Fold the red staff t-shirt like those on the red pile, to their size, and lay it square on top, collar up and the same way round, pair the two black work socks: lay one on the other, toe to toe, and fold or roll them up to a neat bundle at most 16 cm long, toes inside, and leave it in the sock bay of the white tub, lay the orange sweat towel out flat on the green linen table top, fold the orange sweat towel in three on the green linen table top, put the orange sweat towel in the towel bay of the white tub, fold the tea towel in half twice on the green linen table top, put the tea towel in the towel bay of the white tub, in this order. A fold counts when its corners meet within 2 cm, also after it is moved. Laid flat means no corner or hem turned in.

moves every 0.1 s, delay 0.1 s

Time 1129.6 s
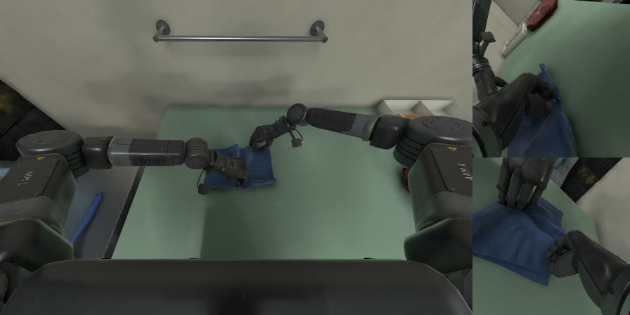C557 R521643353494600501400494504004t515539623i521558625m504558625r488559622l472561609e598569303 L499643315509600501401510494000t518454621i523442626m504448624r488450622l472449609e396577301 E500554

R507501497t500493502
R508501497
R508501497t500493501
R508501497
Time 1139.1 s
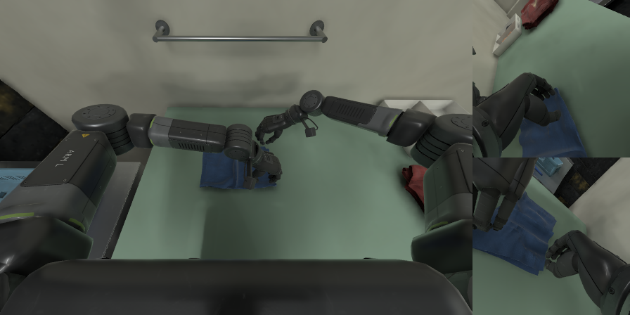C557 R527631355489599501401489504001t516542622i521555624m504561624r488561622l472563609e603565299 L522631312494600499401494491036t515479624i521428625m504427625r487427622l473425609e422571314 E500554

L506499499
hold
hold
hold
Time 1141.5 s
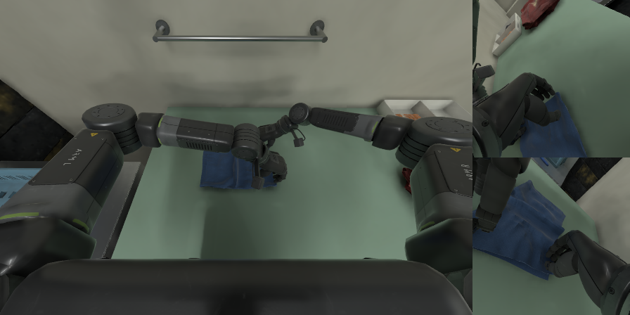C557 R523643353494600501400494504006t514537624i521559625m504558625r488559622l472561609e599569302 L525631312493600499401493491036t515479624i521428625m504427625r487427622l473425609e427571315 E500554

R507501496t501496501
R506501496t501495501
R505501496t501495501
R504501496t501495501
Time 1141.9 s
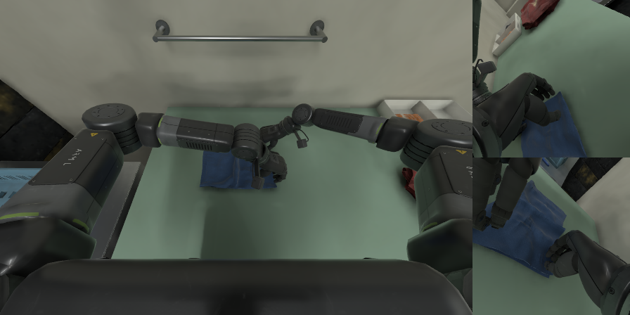C557 R526643352494600501400494504007t515537624i521559625m504558625r488559622l472561609e601569301 L525631312493600499401493491036t515479624i521428625m504427625r487427622l473425609e427571315 E500554

Rt501495501
Rt501495501
Rt501495501
hold
Rt501495501
R501501498t501495502
R502500497
R504500497
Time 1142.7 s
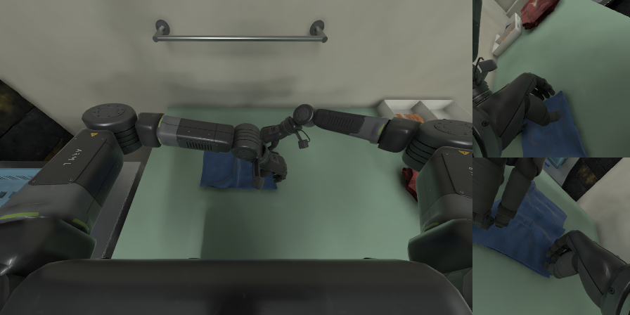C557 R526643352494600501400494504008t515535624i521559625m504558625r488559622l472561609e602569300 L525631312493600499401493491036t515479624i521428625m504427625r487427622l473425609e427571315 E500554

R505501497t501495501
R504501497
R503500498
R502498498
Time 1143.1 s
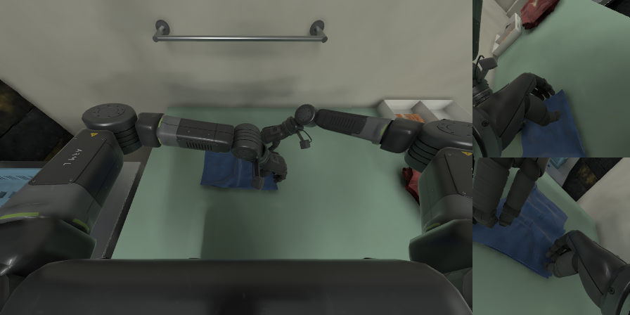C557 R528643351494600501400494504009t515534625i521559625m504558625r488559622l472561609e603568299 L525631312493600499401493491036t515479624i521428625m504427625r487427622l473425609e427571315 E500554

R501496499t500497500
R500493499m500501500r500501500l500501500 L500500499
R500491500t500501499 L502502499500500499500
R502488501t499501499i500502500m500503500r500503500l500503500 L506506499500501498500t500497500i500501500r500502500l500501500
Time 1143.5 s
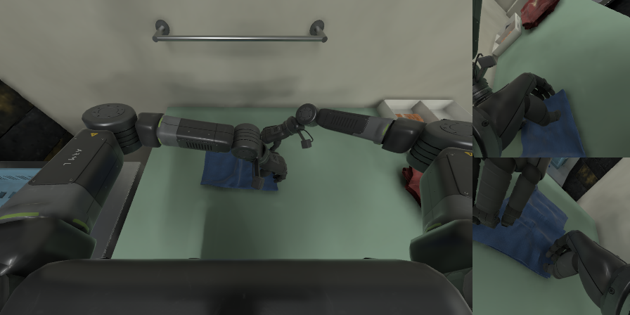C557 R528642351494600501400494504012t516531625i521559625m504558625r488559622l472561609e603568299 L525631312493600499401493491036t515479624i521428625m504427625r487427622l473425609e427571315 E500554

R504484503r500502500 L510510500500502496500t500493499i500504500m500501500
R507483505500500502500t499499500i500503500m500503500r500503500l501503500 L512512500501502496500t500499500i500501500m500501500r500503500l500503500
R510487506501501507500t500499500m500502500e507500494 L513512501501501496500t500494499i500504499m500503500
R512492505501501511500t500498500i500503500m500503500r500503500l500503500 L512511500501501496500t500501500i500501500m500502500
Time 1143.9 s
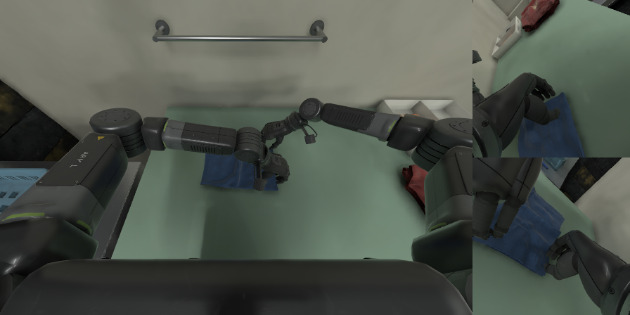C557 R530636353493600501400493504014t515532624i521561625m504561625r488562622l472564609e604566298 L529635313497600500400497493031t515475624i521430625m504428625r488429622l473426609e429575315 E500554

R515495505501501513500t500498500 L509508500500501497500t500498500i500502500m500501500
R516496505501501514500t500497500i500503500m500503500r500502500l500503500 L505507499500501498500t500502500i500499500m500501500
R518497506501502514500 L501508499
R518498505501501514500t500498500i500502500m500502500r500502500l500502500 L500510499t500502500i500499500
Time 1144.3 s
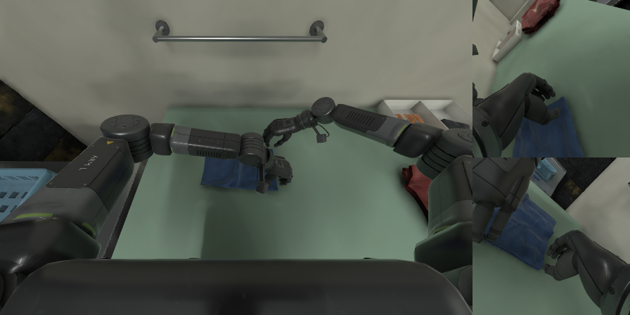C557 R535634355477597502403477505020t515530624i521564625m504564625r487565622l472567609e608570294 L533639313500600500400500494028t515474624i521432625m504430625r488430622l473428609e431578314 E500554

R519498504501501513500 L499509499
R516499503501501511500t500499500i500501500m500501500r500502500 L499507499
R511499502500501508500r500501500e500514493 L499505499
R506500500 L499504499
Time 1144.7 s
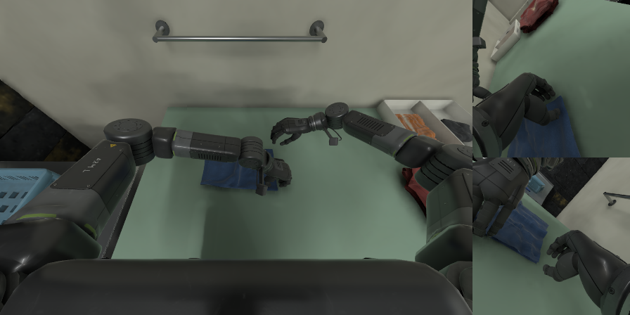C557 R541634357461592504408460507023t515528624i521566625m504566625r487567622l472569609e610576289 L533642313501600500400501494030t515475624i521431625m504431625r488430622l473428609e431581313 E500554

hold
R500499499500500500500
hold
Lt500500501
Lt500499501i500502500m500502500r500502500l500502500
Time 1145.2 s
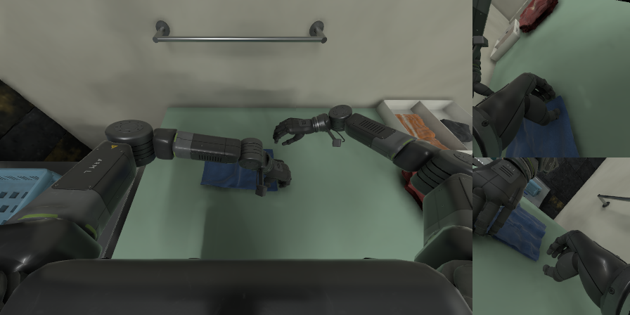C557 R543634358457590504410457507024t515528624i521566625m504567625r487567622l472569609e610579288 L533643313501600500400501494030t515475624i521431625m504431625r488430622l473428609e431581313 E500554

L498501499t500497500i500501500m500501500r500505500l500506500
L497501499500500501500t501489497i500506499m500503499r500506500l500506500
L496501499t500496500i500503500m500503500r500502500l500502500
L497501499500500501500t501494499i500502500m500501500r500502500l500502500
L496500499500500501500t501486496i500506498m500503499r500502500l500502500
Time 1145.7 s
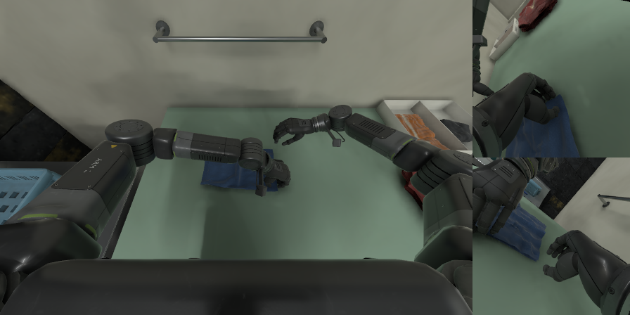C557 R543634358457590504410457507024t515528624i521566625m504567625r487567622l472569609e610579288 L532644313500600500400500494020t515470623i521435625m504433625r488435622l473433609e431581313 E500554

L496501498t503475491i500513496m500507498r500503500l500503500
L495500499500500500500t503477491i500513496m500507498
L496499499500500498500t502486494m500506498r500503500l500502500
L495498499500500497500t501488494i499510497m500504499r500503500l500503500
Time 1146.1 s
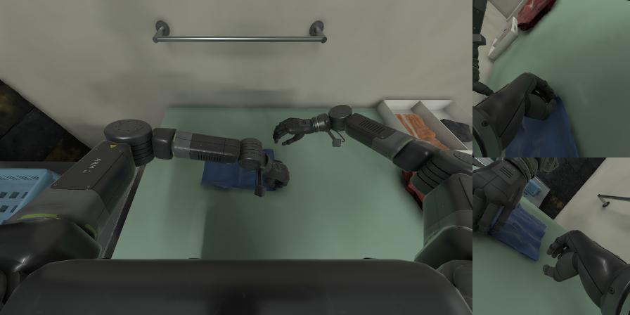C557 R543634357457590504410457507024t515528624i521566625m504567625r487567622l472569609e610579288 L531644313499600500400499494000t517454619i521441623m504439623r488438622l473436609e431581313 E500554

L496499498501500497500t501487494m500504499r500503500l500503500
L496498499501500496500i499511497r500503500l500503500
L496499499500500494500t502486494i499512496m500503500l500503500
L496498499500500493500m500503500r500502500
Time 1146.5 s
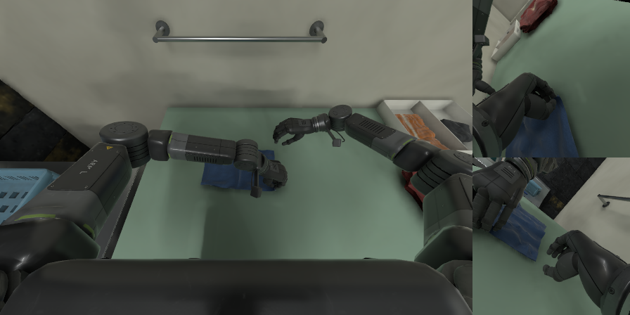C557 R543634357457590504410457507024t515528624i521566625m504567625r487567622l472569609e610579288 L530644312503600501400503494000t516454619i521441624m504443622r488441622l473439609e428582312 E500554

L497498498500500493500t502485493i500513495m501504499r500502500l500502500
L498498499t502485493i500514495r500502500l500502500
Lr500502500
Lm500504499
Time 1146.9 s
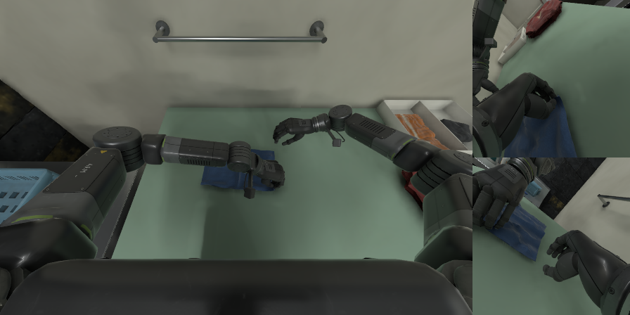C557 R543634358457590504410457507024t515528624i521566625m504567625r487567622l472569609e610579288 L530643312511599501401511494000t517453620i521440624m505444623r488444622l473442609e423584311 E500554

Lt502484492i499515495
L499497499l500501500
L500495500r500501500
L500491500t501483492i498516495m500504499
L501488500r500501500l500501500
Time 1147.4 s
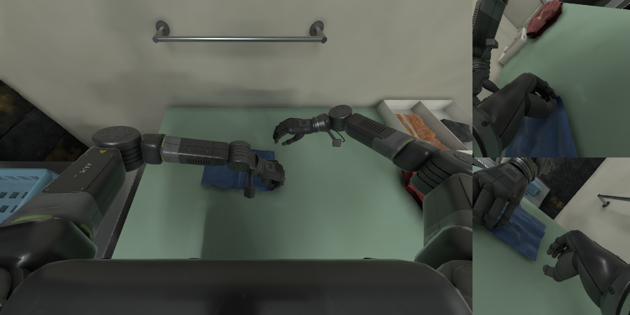C557 R543634357457590504410457507024t515528624i521566625m504567625r487567622l472569609e610579288 L530643313511599501401511494000t517453620i522441625m504445623r488446622l473444609e423584311 E500554

L502486500500499504500t502482491i499516494m500504498r500501500
L504486501500498508500t502481491i500517494m500505498r500502500l500502500
L505486501500498511500e523479511
L505487501499498511500i498517493
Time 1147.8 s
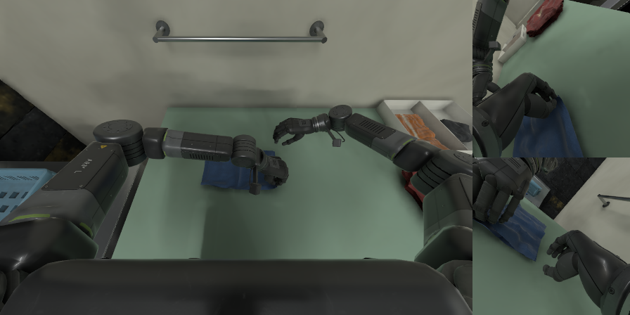C557 R543634357457590504410457507024t515528624i521566625m504567625r487567622l472569609e610579288 L531638313505600500400505493000t517454621i522441626m504447624r488447622l473445609e426580313 E500554

L504489501499499509500t502480490m501505498r500501500l500501500
L503492501499499506500i498518493
R498498499
hold
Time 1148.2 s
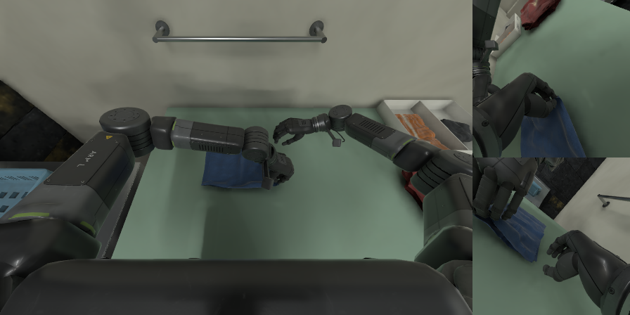C557 R543634357457590504410457507024t515528624i521566625m504567625r487567622l472569609e610579288 L532634314494600499401494491000t517453621i522441626m504447624r488448622l473446609e433574316 E500554

Lt502480490r500501500
Ll499501500
hold
L499500499
L498503499
L498507499501501499500
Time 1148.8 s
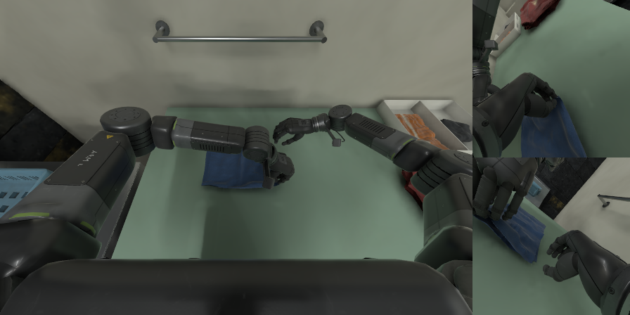C557 R543634357457590504410457507024t515528624i521566625m504567625r487567622l472569609e610579288 L532634314493600499401493491000t517453621i522441626m505447624r488449622l472447609e433574316 E500554

L497511499
L496514498501502497500
L495514498500502495500
L495512497500502493500
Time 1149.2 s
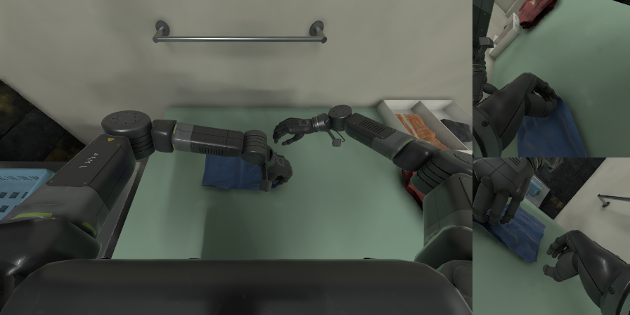C557 R543634357457590504410457507024t515528624i521566625m504567625r487567622l472569609e610579288 L531638314495600500400495492000t517453621i522441626m505447624r488449622l472447609e432576315 E500554

L495509497500501493500
L497506497500501497500t501482491i498517493m500505498l500499500
L500503499500500503500t500493497i498511496m500501499r500497500l500497500
L502500499500500506500t499508502i499502499m500495501r500493500l500493500
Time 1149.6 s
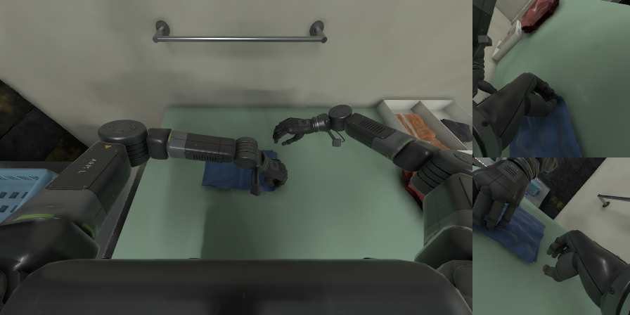C557 R543634357457590504410457507024t515528624i521566625m504567625r487567622l472569609e610579288 L530642313502600500400502494000t517453621i522441626m505447624r488449622l472447609e428581313 E500554

L503499500500500505500t499513503i500499499m500493501r500490500l500492500
L503499499t499516503i500498499m500492501l500493500
L502499499t499512502i500495500m500494501r500494500l500494500
L502499499t499506500i500496500r500496500l500495500
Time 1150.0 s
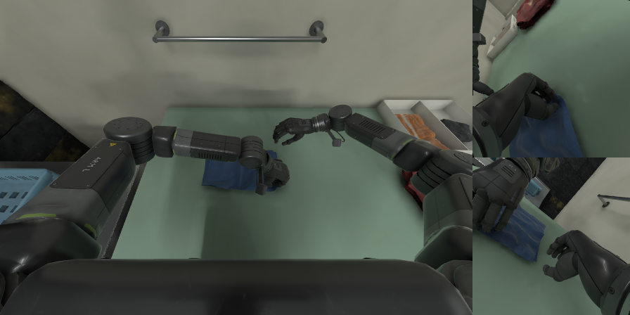C557 R543634357457590504410457507024t515528624i521566625m504567625r487567622l472569609e610579288 L531643313496600500400496494009t515465624i521441625m504440625r488440622l472439609e432580314 E500554

L503499499500500501500t500503500i500496500m500497500r500496500l500495500
L503498499500500503500t500503500i500496500m500496500r500495500l500495500
L503497500500500504500t500504500i500496500m500495500r500496500l500496500
L503496500500500503500t500503500r500497500
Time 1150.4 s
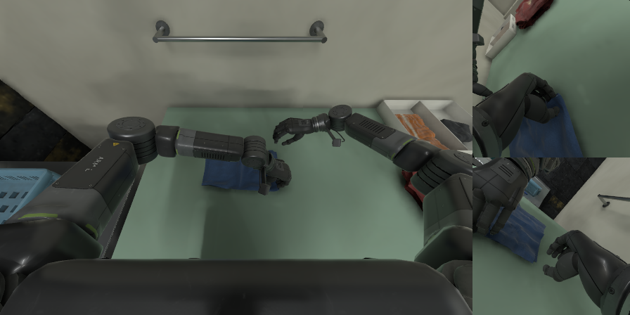C557 R543634357457590504410457507024t515528624i521566625m504567625r487567622l472569609e610579288 L533643313495600499400495494021t515471624i521435625m504435625r488435622l472432609e434579314 E500554

L502494499500500502500
L501491499500499501500
L501487499501496500500
L501486499501492499500t500501500i500499500r500499500l500499500
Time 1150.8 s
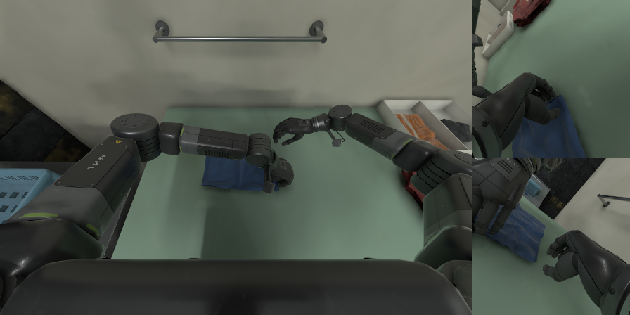C557 R543634357457590504410457507024t515528624i521566625m504567625r487567622l472569609e610579288 L533641313491600499401491494027t515474624i521433625m504432625r488432622l472430609e436577315 E500554

L500487499501487499500e499496501
L499489499500483499500i500499500m500499500l500499500e499498501
L498490499500481499500
L498492499501481499500t500501500i500499500r500499500l500499500
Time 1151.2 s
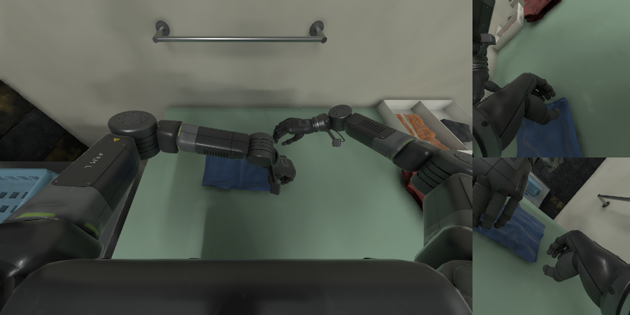C557 R543634357457590504410457507024t515528624i521566625m504567625r487567622l472569609e610579288 L534637313492600499403492479028t515475624i521432625m504432625r487431622l473429609e436576315 E500554

L498492499501481499500
L497493498501482499500t500501500i500499500m500499500l500499500
L496494498501482498500
L495495498501482499500t500501500i500499500r500499500l500499500
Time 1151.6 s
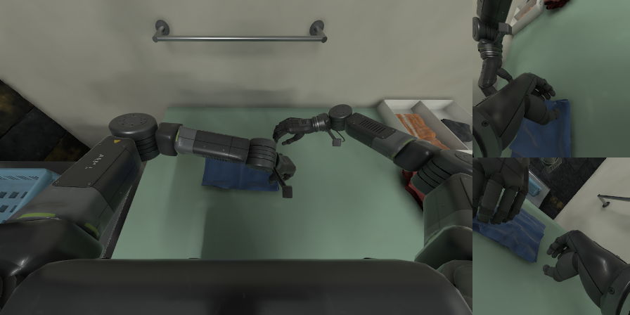C557 R543634357457590504410457507024t515528624i521566625m504567625r487567622l472569609e610579288 L533634313494600498410494458029t515475624i521431625m504431625r487430622l473428609e436578315 E500554

L494496499500481499500m500499500
L493497498500482499500t501501500i500499500l500499500
L493497498501483499500e503504498
L493498498501486499500
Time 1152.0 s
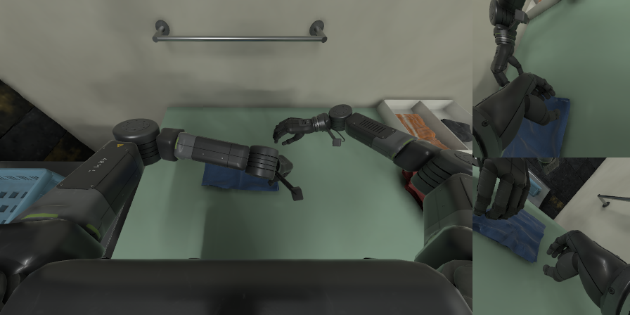C557 R543634357457590504410457507024t515528624i521566625m504567625r487567622l472569609e610579288 L532632313497600497424496435031t515476624i521430625m504430625r487429622l473427609e436581314 E500554

L495498498500491500500t500501500
L496500499500495500500
hold
L499499499
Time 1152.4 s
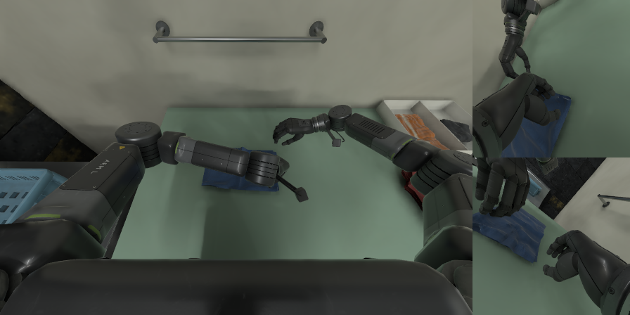C557 R543634358457590504410457507024t515528624i521566625m504567625r487567622l472569609e610579288 L530632312498600497434496425032t515477624i521430625m504429625r487429622l473427609e437582313 E500554

hold
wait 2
L499500499500498500500
L499501498501496499500
L499503496502492499500
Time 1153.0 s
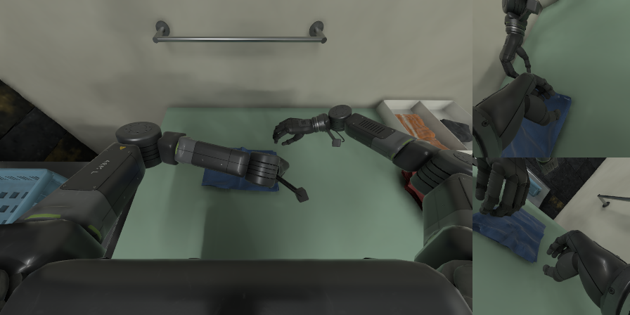C557 R543634358457590504410457507024t515528624i521566625m504567625r487567622l472569609e610579288 L530632312498600498435497424033t515477624i521430625m504429625r487429622l473427609e437583313 E500554

L498504495503489499500i500499500l500501500
L498505494503486498500t500499500i500501500m500501500
L498506494504485498500r500501500
L498507493504484498500t500496500
